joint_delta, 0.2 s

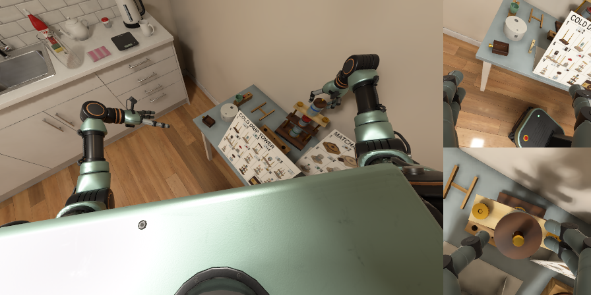R joints 24 45 75 37 -91 109, 540 -573 328, 19 -12 -97, -51 -86 0, 68, tips 0 -43 145, 12 42 147, -12 42 146. L joints 19 22 83 66 -86 46, 574 216 314, 26 -70 -67, -75 -58 31, 126, tips 0 75 145, 12 -74 147, -12 -74 147. Torso joints 931. Base. Camera 115 -11 890, 42 -7 -90, -16 -99 0

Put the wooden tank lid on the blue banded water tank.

R502502504501495501501t500499500i500501500m500500501 B500500500
